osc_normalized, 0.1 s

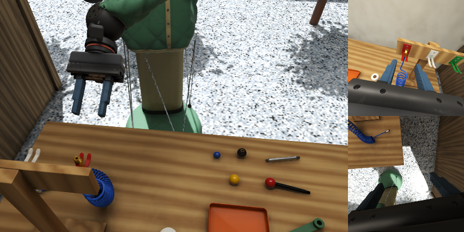R 555 -489 494, 0 0 -100, 0 -100 0, 110. L 802 -135 390, 88 -14 -45, -16 -99 0, 44. Camera 1192 23 787, -67 3 -74, 5 100 0

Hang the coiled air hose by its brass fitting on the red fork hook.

[0.004, 0.003, -0.001, 0.000, 0.000, 0.000, -1.00, -0.030, 0.007, 0.013, 0.000, 0.000, 0.000, 0.21]
